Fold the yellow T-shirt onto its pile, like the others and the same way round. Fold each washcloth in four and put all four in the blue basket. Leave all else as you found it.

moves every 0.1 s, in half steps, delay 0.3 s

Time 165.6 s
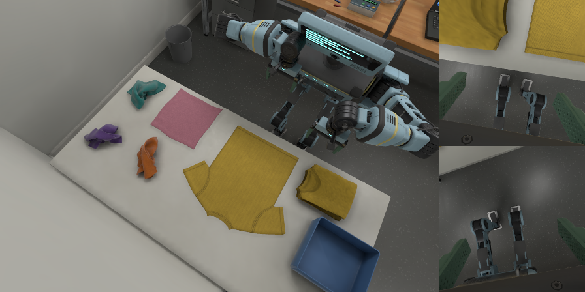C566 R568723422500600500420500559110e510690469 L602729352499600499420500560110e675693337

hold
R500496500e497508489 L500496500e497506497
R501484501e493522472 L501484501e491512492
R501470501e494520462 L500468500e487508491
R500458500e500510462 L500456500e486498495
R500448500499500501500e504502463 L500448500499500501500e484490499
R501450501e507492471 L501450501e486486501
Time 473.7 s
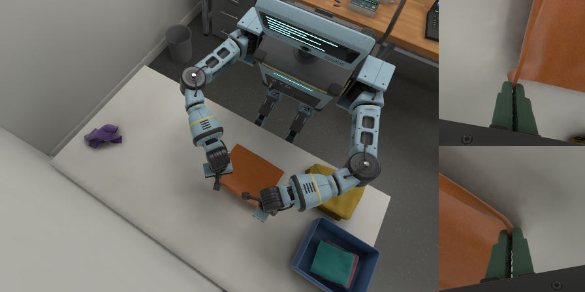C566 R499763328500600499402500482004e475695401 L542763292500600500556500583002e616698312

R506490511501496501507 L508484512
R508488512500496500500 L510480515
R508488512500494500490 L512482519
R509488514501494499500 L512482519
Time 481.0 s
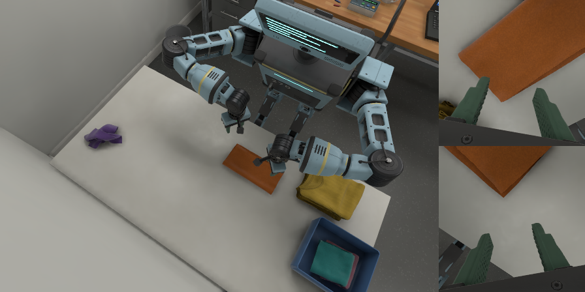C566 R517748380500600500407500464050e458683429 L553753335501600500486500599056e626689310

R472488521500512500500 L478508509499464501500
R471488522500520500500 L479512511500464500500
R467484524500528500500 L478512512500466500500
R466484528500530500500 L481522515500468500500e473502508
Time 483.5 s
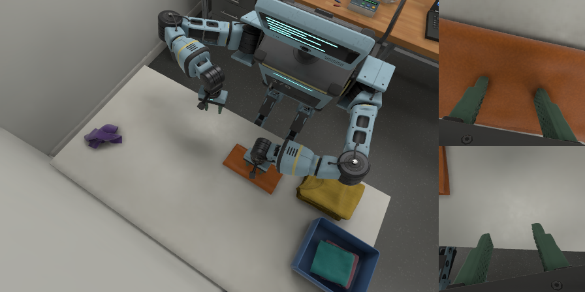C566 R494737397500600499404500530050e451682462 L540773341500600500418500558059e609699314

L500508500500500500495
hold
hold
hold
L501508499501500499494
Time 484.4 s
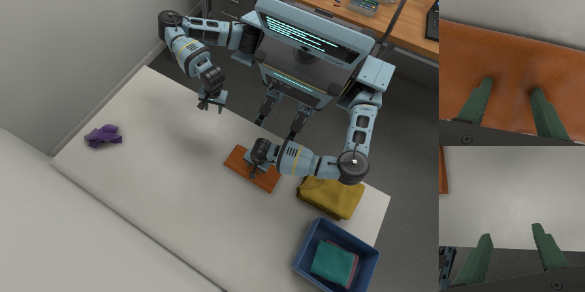C566 R494737397500600499404500530050e451682462 L539773341500600500418500558048e609700314

hold
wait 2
L501508501499500499495
hold
hold
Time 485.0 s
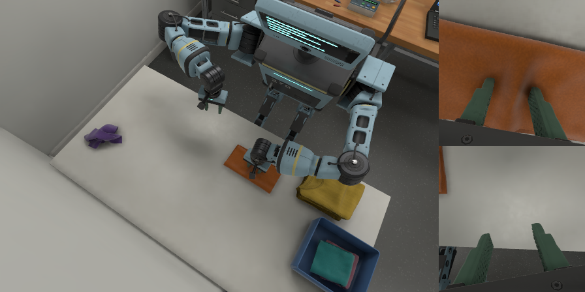C566 R494737397500600499404500530050e451682462 L539773341500600501418500558044e609700314

hold
L503508500500500500494
hold
hold
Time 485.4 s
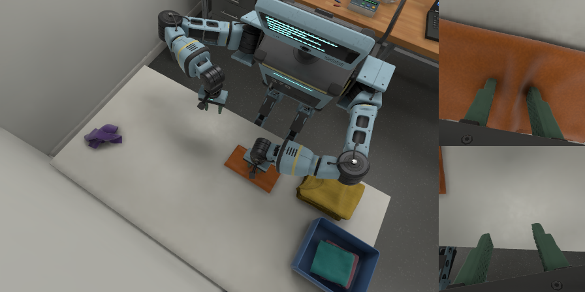C566 R494737397500600499404500530050e451682462 L539773341500600500418500557039e609699315

L501508499501500499500
L501508499501500499495
hold
hold
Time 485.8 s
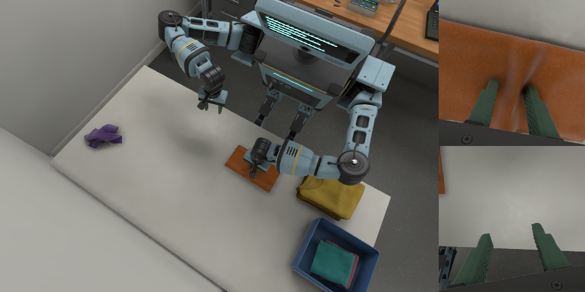C566 R494737397500600499404500530050e451682462 L539773341500600500418500557033e609699314

hold
L501510501500500500494
hold
L503508500
hold
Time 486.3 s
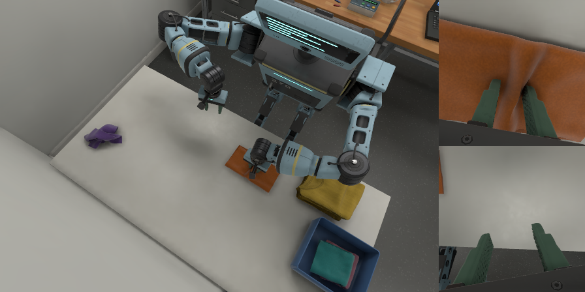C566 R494737397500600499404500530050e451682462 L539773341500600500418500557024e609700314

L503508500501500499494
hold
L501510499
L501508499
L501508499499500499494
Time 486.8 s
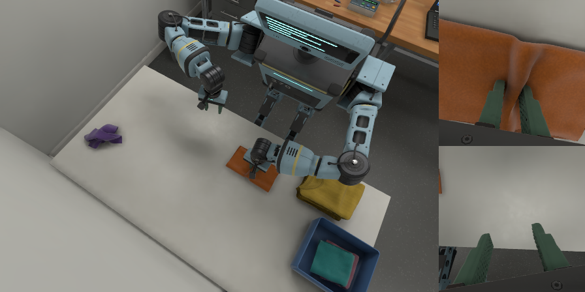C566 R494737397500600499404500530050e451682462 L539773341500600500418500557019e610700314

hold
hold
hold
L500508500500500500494
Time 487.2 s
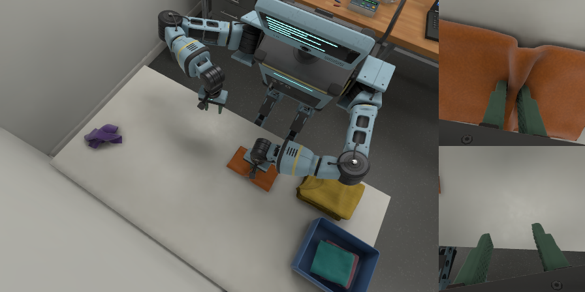C566 R494737397500600499404500530050e451682462 L540773341500600500418500557015e609700314

hold
hold
L501508499
hold
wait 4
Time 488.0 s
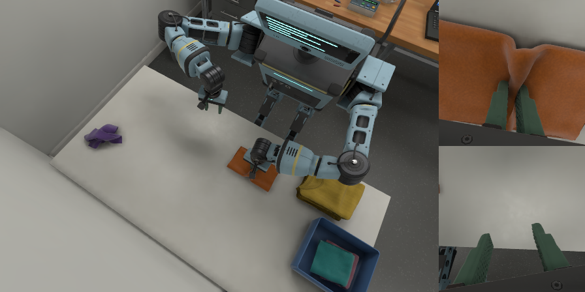C566 R494737397500600499404500530050e451682462 L540773341500600500418500557011e609700314

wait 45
L501510499500500500494
L501508499500500500494
L500508500500500500495
hold
hold
hold
hold
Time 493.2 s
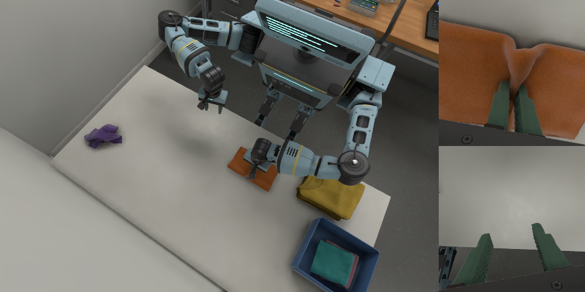C566 R494737397500600499404500530050e451682462 L540773341500600500418500557008e610700314

hold
L501496499500500500507
L501482499500500500504
L500472500
L500464500500500500490
L500458500
L499456499
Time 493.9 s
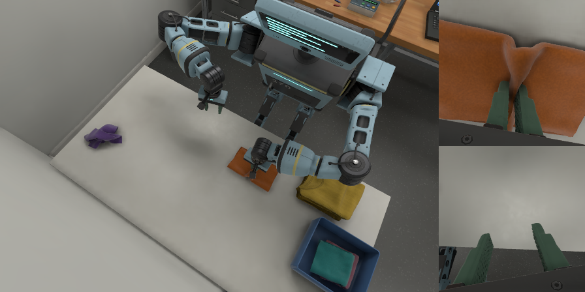C566 R494737397500600499404500530050e451682462 L540772341500600500418500557009e610699314

L500454500
L500450500e501468501
L500444497e504464501
L501440493e503466503
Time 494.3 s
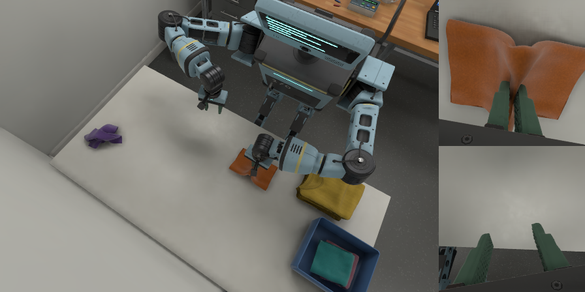C566 R494737397500600499404500530050e451682462 L540763341500600500418500557008e611695314

L504440490
L504442487
L505452483
L505460477
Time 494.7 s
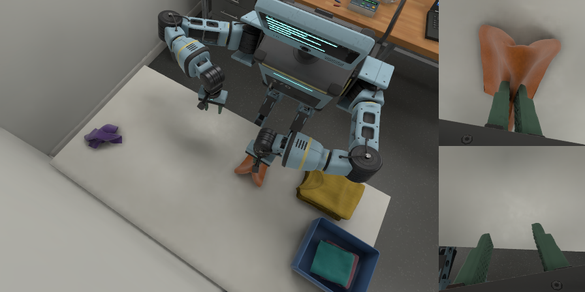C566 R494737397500600499404500530050e451682462 L540751340500600500418500557008e612687314

L506468467501500501500
L505472453503498503500
L506476440503498503500
L509480432
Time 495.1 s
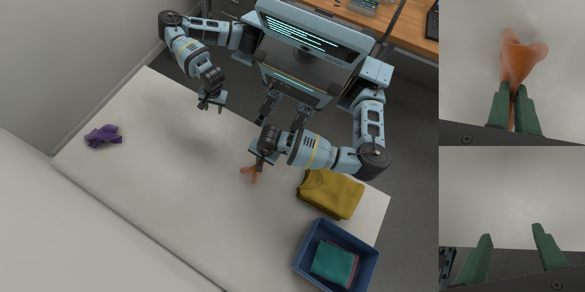C566 R494737397500600499404500530050e451682462 L541740336500600500418500557008e615683314

L511482426502500504500e527496495
L513486425502500504500e527496495
L516490424502498504500
L519494430502498504500
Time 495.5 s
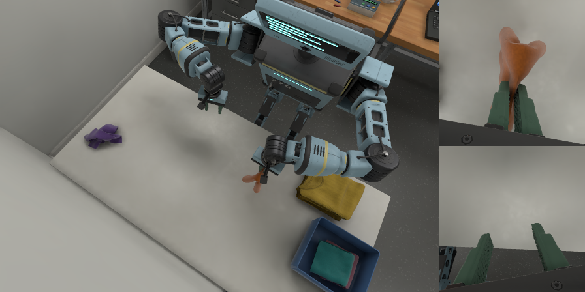C566 R494737397500600499404500530050e451682462 L542734324498600502418497557008e620682313

L520498437502500504500
L522498441503500506500
L525500444503500506500
L525500447503500506500
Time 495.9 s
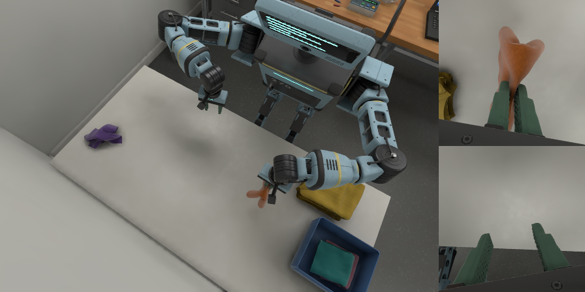C566 R494737397500600499404500530050e451682462 L546732308495600504417494556008e625682311

L526500448
L526502448503500506500e517502497
L527502451503500506500
L527500454503498506500
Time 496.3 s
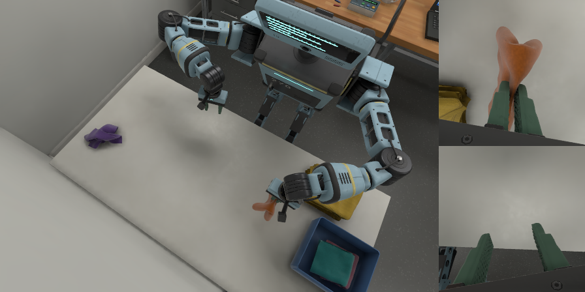C566 R494737397500600499404500530050e451682462 L551731295491599506418489556008e630685310

L527500457
L528502458502500504500
L525502461503500506500
L526502464
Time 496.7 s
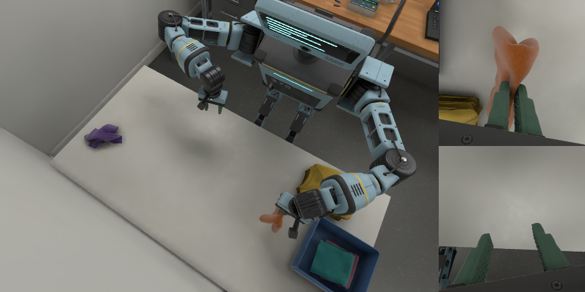C566 R494737397500600499404500530050e451682462 L557732284488599508418485555008e634686310

L526502467503500503500
L523502469503500503500
L520502472
L519502477500500503500
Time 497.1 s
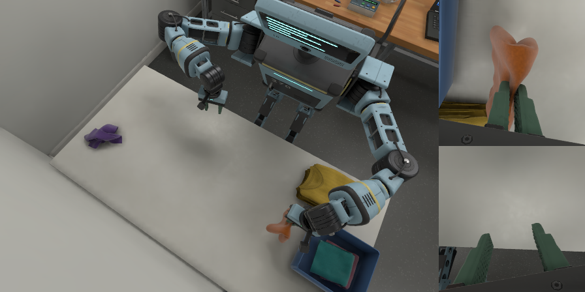C566 R494737397500600499404500530050e451682462 L563732276485598510418482555008e637687309

L512502487
hold
hold
L499500501501500501500
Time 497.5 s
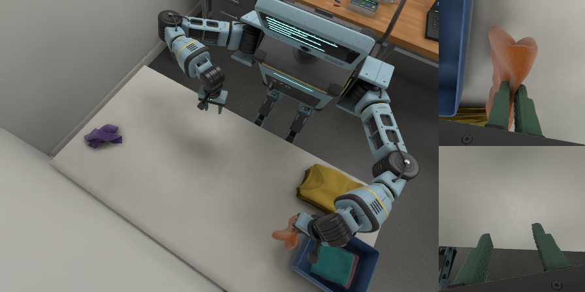C566 R494737397500600499404500530050e451682462 L568733270484598511419480555008e638689309

hold
hold
hold
hold
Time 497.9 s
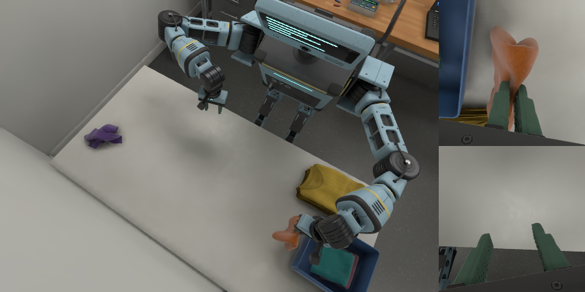C566 R494737397500600499404500530050e451682462 L568733269483598511419480555008e638689309

hold
hold
hold
hold
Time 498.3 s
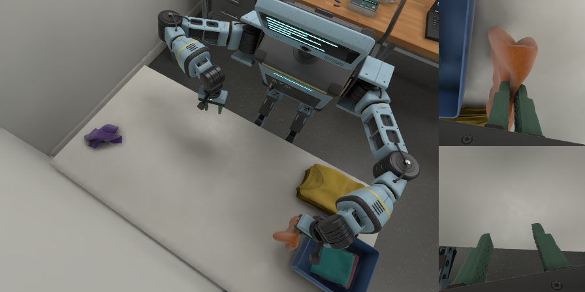C566 R494737397500600499404500530050e451682462 L568733269483598512419480555008e638689309

hold
hold
hold
hold
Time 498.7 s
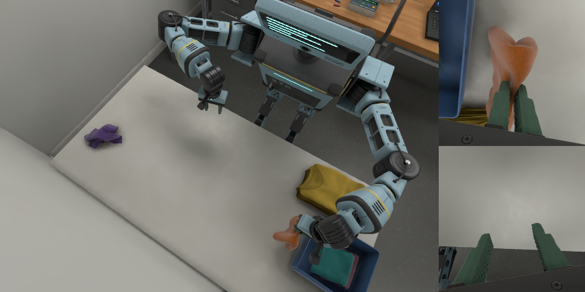C566 R494737397500600499404500530050e451682462 L568733269483598512419480555008e638689309

L510500493501500501508
L518500487503500506506e510494498
L523502484504500507500e514496499
L525502485503500506504e517506499
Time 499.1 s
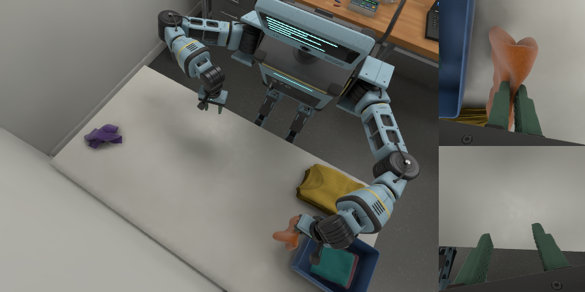C566 R494737397500600499404500530050e451682462 L568733269483598512419480555008e638689309

L525506485503500506500e515512498
L526508483506500505490e511510500
L526504481504500507500
L528508482504500507500
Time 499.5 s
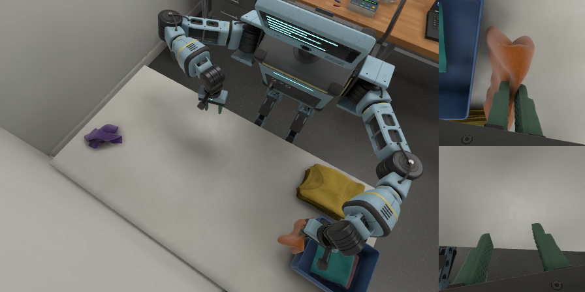C566 R494737396500600499404500530050e451682462 L573733266479597514420475554009e641689309

L528510482504500507500
L529508481504500507500
L529510481504500507500
L529512481503500506500
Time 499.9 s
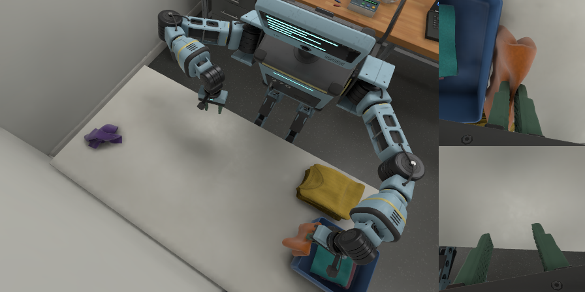C566 R494737397500600499404500530050e451682462 L579735262475595517421470553008e644691309

L530514479502500504500
L532518480503500503500
L532520480503500503500
L529522481502500504500
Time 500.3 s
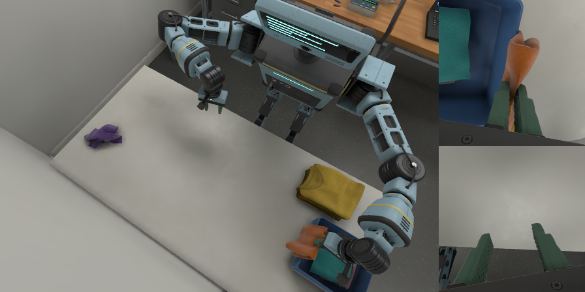C566 R494737397500600499404500530050e451682462 L585737258471594520422465553008e646693309

L529522481
L529524481
L526524481
L525524482
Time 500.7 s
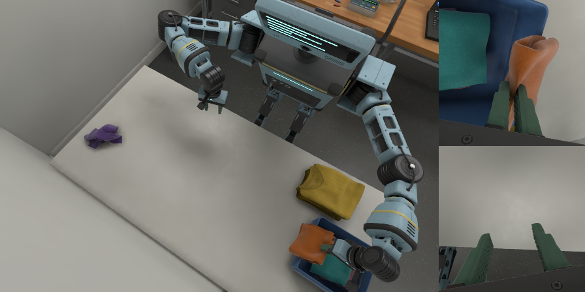C566 R494737397500600499404500530050e451682462 L592741253469593521423462552008e646695309

L526524483500500497500
L528522482498500496500
L528520482497500494500
L528520482496500493500
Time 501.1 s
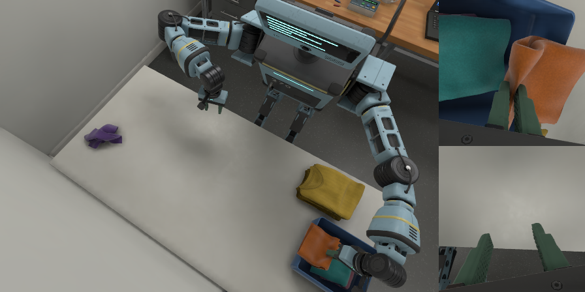C566 R494737397500600499404500530050e451682462 L598746249469593521424462552008e644698309

L529518481494500492500
L528514482494500492500
L526512481493498490500
L526512481491500486500
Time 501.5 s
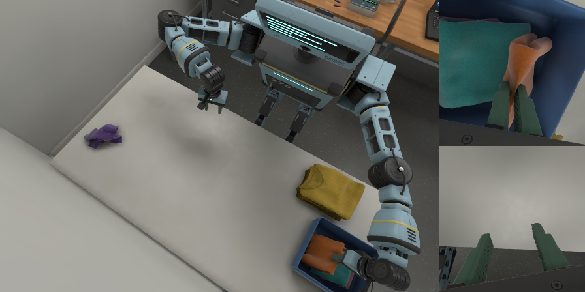C566 R494737397500600499404500530050e451682462 L604751245472594519422466553008e639699309

L526510481490500485500
L525506482491500486500
R500500500 L515502490494500492500
L504500496
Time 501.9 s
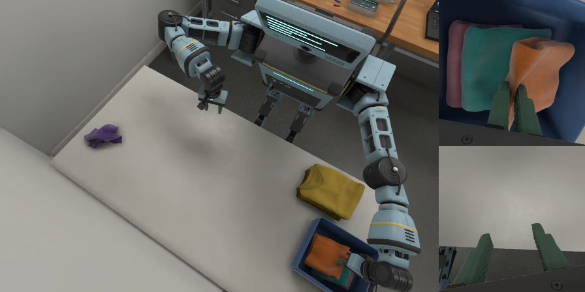C566 R494737397500600499404500530050e451682462 L610754241479597514420475554008e635699309

hold
hold
hold
hold
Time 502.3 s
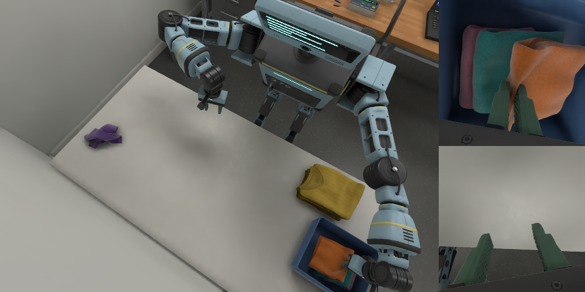C566 R494737397500600499404500530050e451682462 L613755239485598510418482555008e636699309

hold
L503500497497500494512
L507500496493500490522
L508498494491500489500
L508496494492500488500
L508496494492500488500e514486499
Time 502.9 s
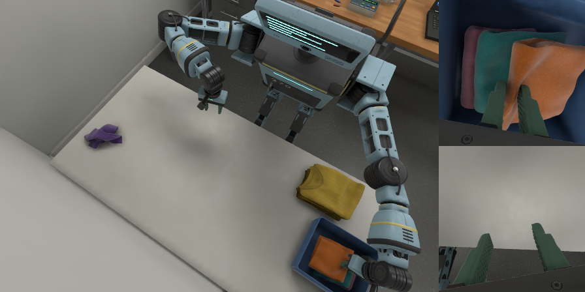C566 R494737397500600499404500530050e451682462 L614755238488599509418485555023e636699309

L508498494493500490500
L511498494494500492500
L510496493497500494500
L510494493
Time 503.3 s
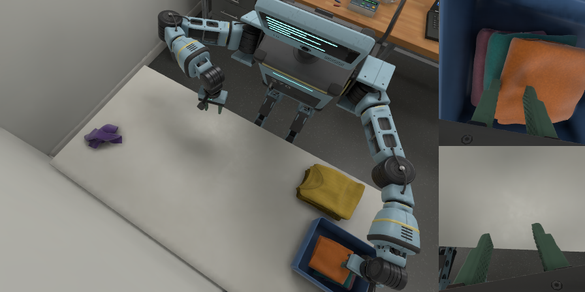C566 R494737397500600499404500530050e451682462 L616755237497600502417496556030e642697309

L510490493
L508474494
L506454497
L500432500
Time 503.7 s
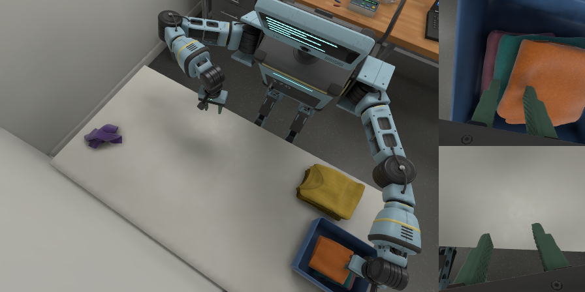C566 R494737397500600499404500530050e451682462 L618753236500600500417500556030e642697309

L496422504500500500508
L493440516
L493468529500500500511
L492478541
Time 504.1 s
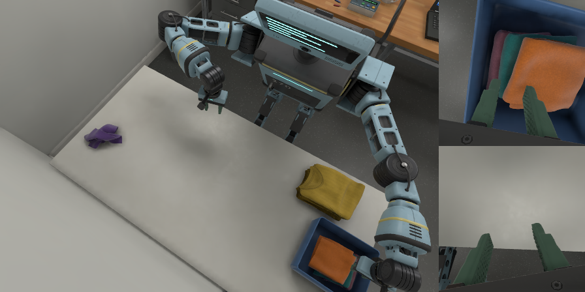C566 R494737397500600499404500530050e451682462 L619742235500600500417500556031e640692309

L489472550500500500513
Re500500500 L486468556e557480512
L485468557501500501511
L486470556
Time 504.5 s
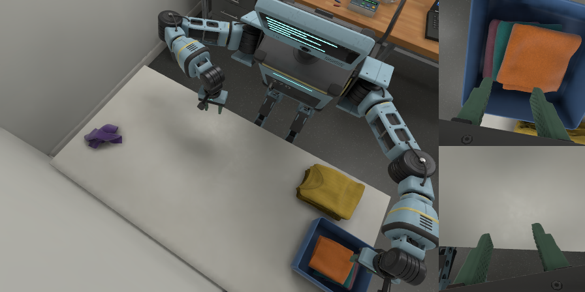C566 R494737396500600499404500530050e451682462 L617734242500600500417500556055e650688310

L488470551503500500507
L489474544
L491480536
L495490520500500500500
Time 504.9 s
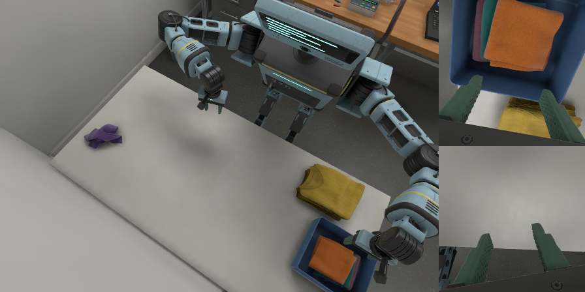C566 R494737397500600499404500530050e451682462 L614727254500600500417500556079e662684313

L497498506
hold
hold
L500500500
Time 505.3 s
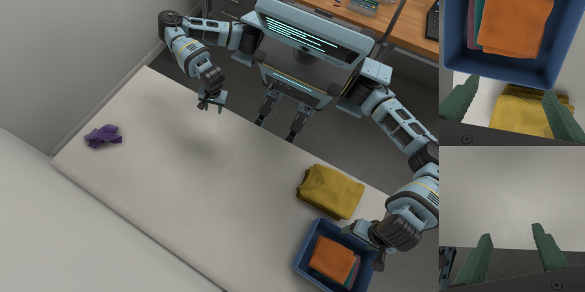C566 R494737397500600499404500530050e451682462 L612723261500600500417500556079e666683314

B500499500
B500496500
B501493500
B501489500
B502486500
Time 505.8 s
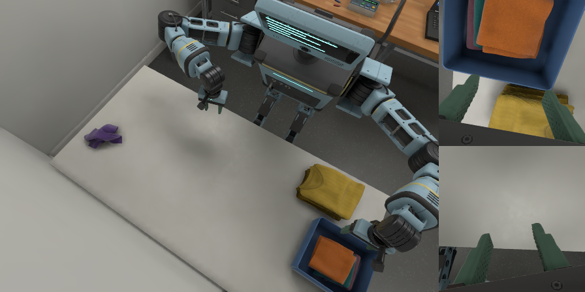C566 R494737397500600499404500530050e451682462 L612723260500600500417500556079e665683314

B502484499
B502482499
B502479500
B503476500
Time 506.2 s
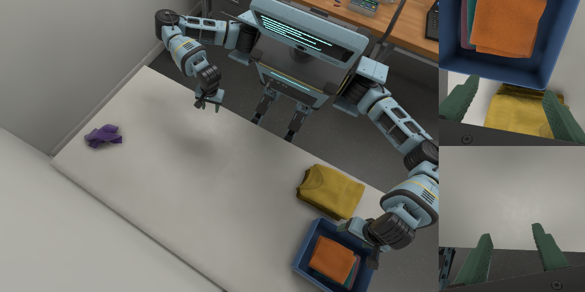C566 R490737399500600499404500530050e447682464 L608723262500600500417500556079e661683316

B503473499
B503471499
B503470499
B504468500
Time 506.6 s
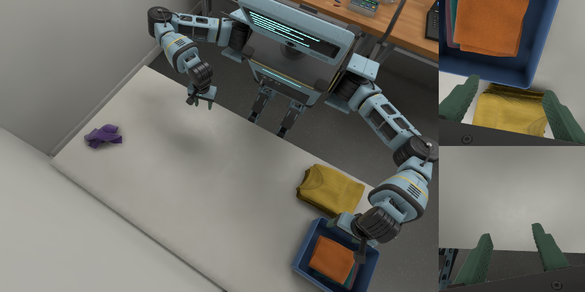C566 R482737403500600499405500530050e439682468 L600723266500600500417500556079e653683320

B504466500
B504464499
B504463499
B504463499
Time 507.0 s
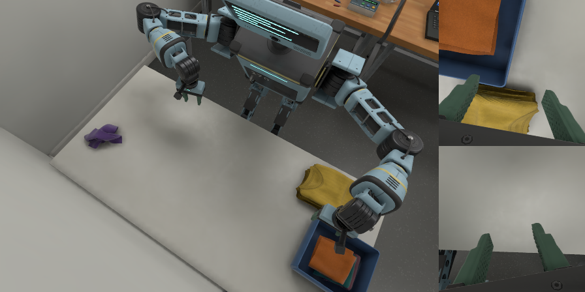C566 R470737409500600499405500530050e427682474 L587723272500600500417500556079e640683326

B504462499
B504461499
B504461499
B505461499
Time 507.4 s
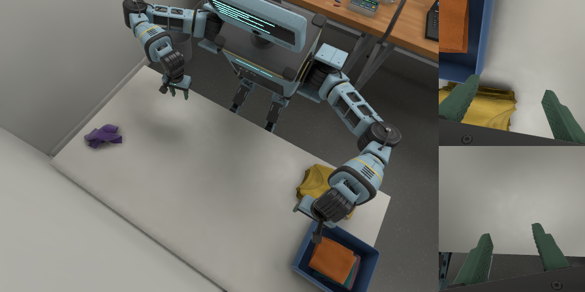C566 R455737417500600499405500530050e413682482 L572723280500600500417500556079e626683333

B505461499
B504462500
B504463500
B504463499
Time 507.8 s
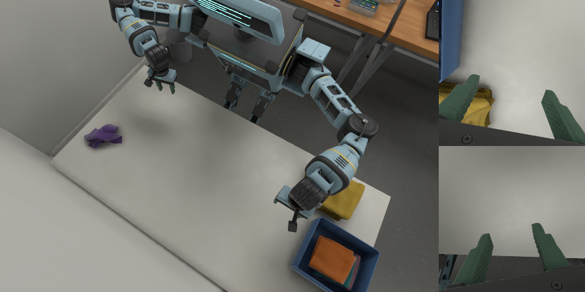C566 R439737425500600499405500530050e397682490 L556723288500600500418500557079e610683341

B504464499
B504465499
B504467499
B503469499
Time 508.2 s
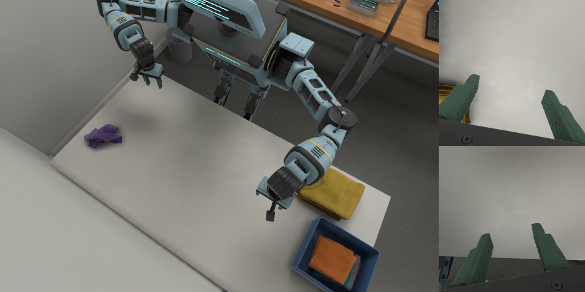C566 R424737432500600499405500531050e382682498 L541723295500600500418500557079e595683348

B503471500
B503473500
B503475499
B503478499
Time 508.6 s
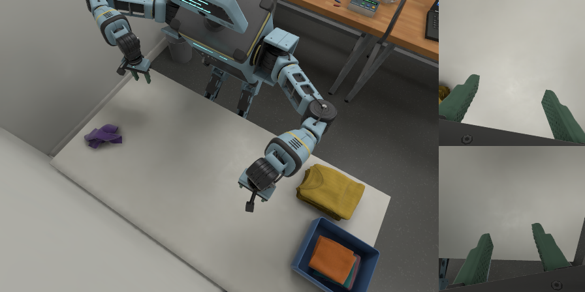C566 R411737439500600499405500531050e369682505 L527723302500600500418500557079e581683355

B502480500
B502483500
B501486500
B501489500
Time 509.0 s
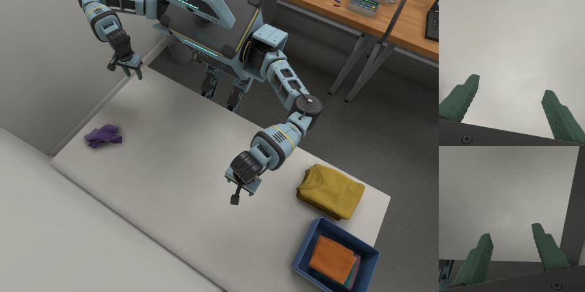C566 R401737445500600499405500531050e359682511 L517723307500600500418500557079e571683360

B501491500
B501494499
hold
hold
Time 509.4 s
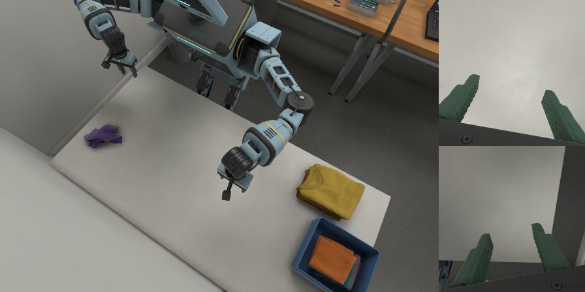C566 R395737448500600499405500531050e354682514 L511723310500600500418500557079e565683363

B500499501
B500498500
B500497500
B500496500
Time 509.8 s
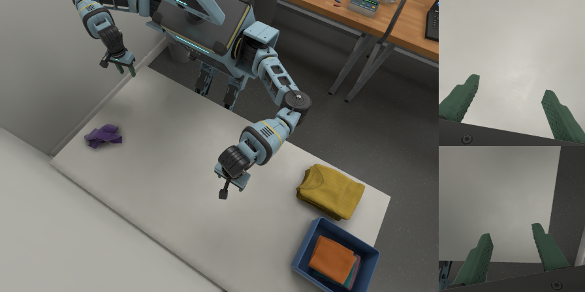C566 R394737449500600499405500531050e352682514 L509723310500600500418500557079e564683363

B501495500
B501494500
B501494500
B501493500
